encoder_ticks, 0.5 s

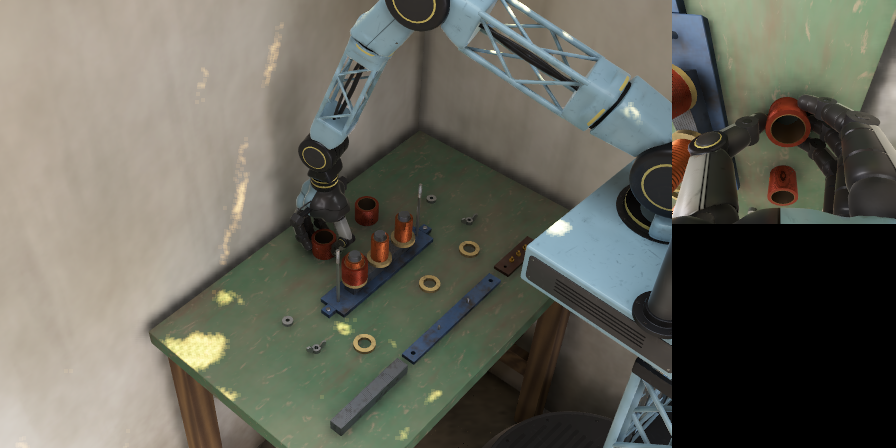R joints -17 63 1 97 -2 21 15, 697 200 838, 0 0 -100, 100 7 0, 51, tips 0 -33 175, 30 26 177, 0 41 179, -30 27 176. Torso joints 700. Camera -344 1143 2269, 52 -49 -70, -69 -72 -1
1858,2761,2058,3147,2029,2283,2216,51,0,-33,175,30,26,177,0,41,179,-30,27,176,700

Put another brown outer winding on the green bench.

1858,2759,2058,3147,2029,2286,2216,53,0,-34,175,30,27,177,0,42,179,-30,28,176,700
